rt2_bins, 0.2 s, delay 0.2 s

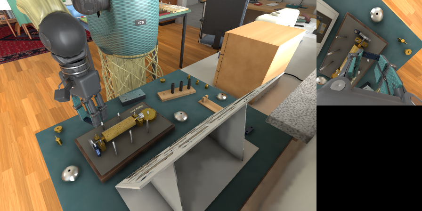R 653 -361 119, 0 0 -100, -84 -54 -1, 43. Base. Camera 1069 -358 470, -67 35 -65, 47 88 -1

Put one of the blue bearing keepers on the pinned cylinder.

0 142 131 126 129 127 102 177 128 128 128
